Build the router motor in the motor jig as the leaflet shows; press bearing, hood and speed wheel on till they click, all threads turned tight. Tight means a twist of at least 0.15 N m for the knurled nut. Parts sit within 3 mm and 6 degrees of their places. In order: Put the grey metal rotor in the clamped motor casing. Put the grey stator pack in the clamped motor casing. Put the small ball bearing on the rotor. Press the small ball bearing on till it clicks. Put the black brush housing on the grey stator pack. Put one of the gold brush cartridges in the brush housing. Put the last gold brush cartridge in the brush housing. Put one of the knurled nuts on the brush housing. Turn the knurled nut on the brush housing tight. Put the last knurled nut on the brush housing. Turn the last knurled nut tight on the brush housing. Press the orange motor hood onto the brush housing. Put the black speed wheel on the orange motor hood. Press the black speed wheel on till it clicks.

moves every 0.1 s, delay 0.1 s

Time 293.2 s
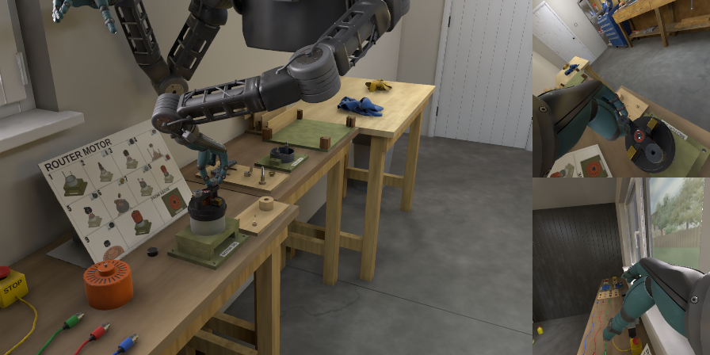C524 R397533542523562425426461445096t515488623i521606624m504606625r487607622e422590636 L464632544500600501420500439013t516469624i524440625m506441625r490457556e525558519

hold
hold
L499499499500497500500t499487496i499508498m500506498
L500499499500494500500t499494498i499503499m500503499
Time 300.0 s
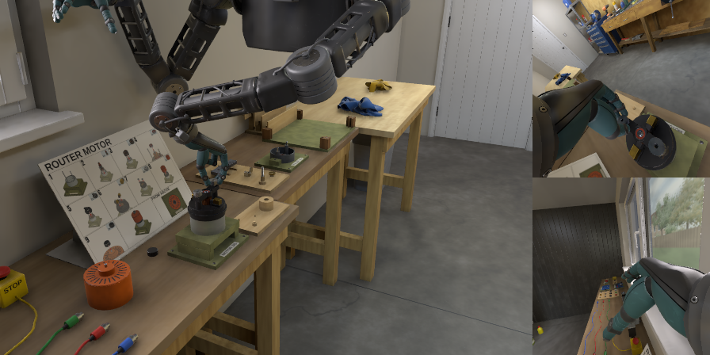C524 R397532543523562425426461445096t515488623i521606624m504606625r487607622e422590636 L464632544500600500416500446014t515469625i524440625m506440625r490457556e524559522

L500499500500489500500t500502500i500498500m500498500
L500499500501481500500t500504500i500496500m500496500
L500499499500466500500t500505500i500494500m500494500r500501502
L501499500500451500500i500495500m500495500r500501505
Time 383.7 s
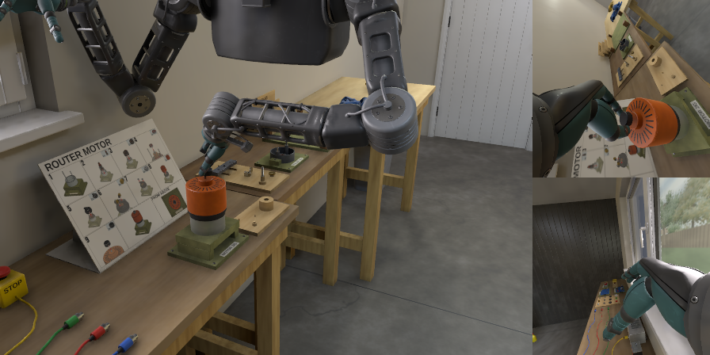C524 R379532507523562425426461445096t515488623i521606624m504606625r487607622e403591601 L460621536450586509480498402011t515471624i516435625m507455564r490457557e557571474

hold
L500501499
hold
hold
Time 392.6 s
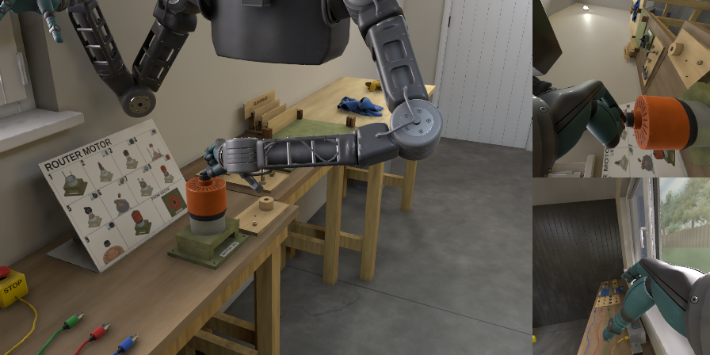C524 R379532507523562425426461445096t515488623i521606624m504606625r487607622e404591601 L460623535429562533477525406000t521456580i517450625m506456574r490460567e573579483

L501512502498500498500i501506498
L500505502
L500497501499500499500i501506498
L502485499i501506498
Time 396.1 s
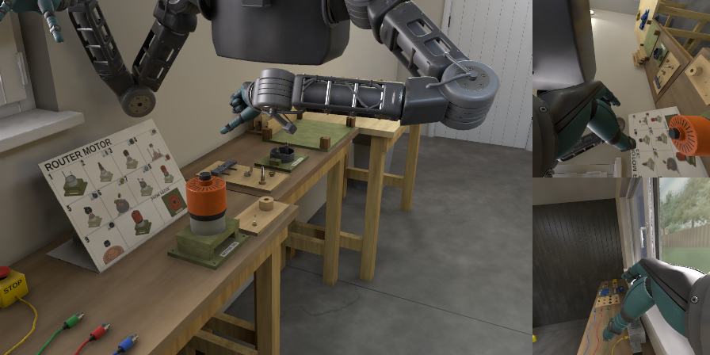C524 R379532507523562425426461445096t515488623i521606624m504606625r487607622e403591601 L478587527429563533477524406058t516501625i515400625m506456574r490460567e592559476

hold
hold
hold
hold
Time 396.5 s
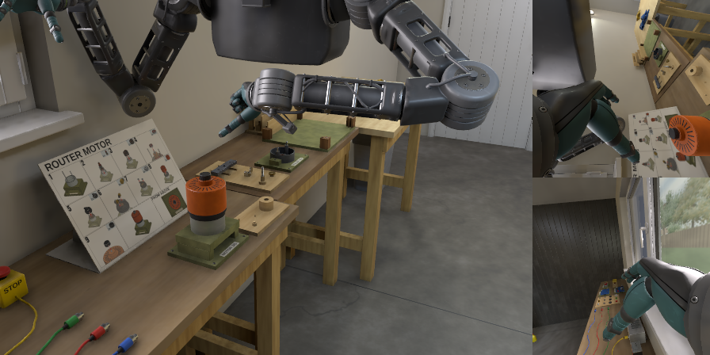C524 R379532507523562425426461445096t515488623i521606624m504606625r487607622e403591601 L478587527429563533477524406072t515512623i515395624m506456574r490460567e592559476

hold
hold
hold
hold
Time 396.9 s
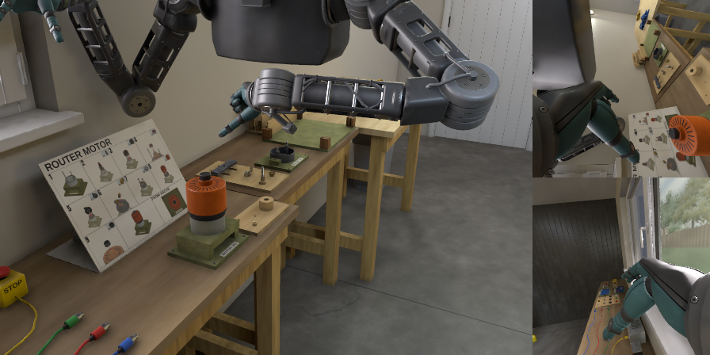C524 R379532507523562425426461445096t515488623i521606624m504606625r487607622e403591601 L478587527429563533477524406072t515512623i515395624m506456574r490460567e592559476

done
